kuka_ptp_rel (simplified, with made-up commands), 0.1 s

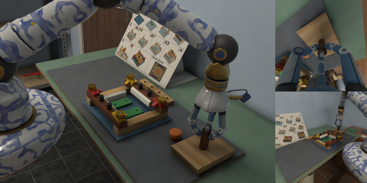R joints 10 55 -42 74 37 64 94, 531 -315 97, -1 -1 -100, -86 -51 1, 20, tips 0 -16 146, 17 10 146, -17 9 146. Torso joints 579. Base. Camera 1 -744 609, 48 71 -51, 84 -54 3

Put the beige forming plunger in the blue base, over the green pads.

PTP_REL {A1 -0.33, A2 -0.92, A3 -0.36, A4 0.13, A5 -0.46, A6 0.74, A7 0.24}
GRIP(5.2)
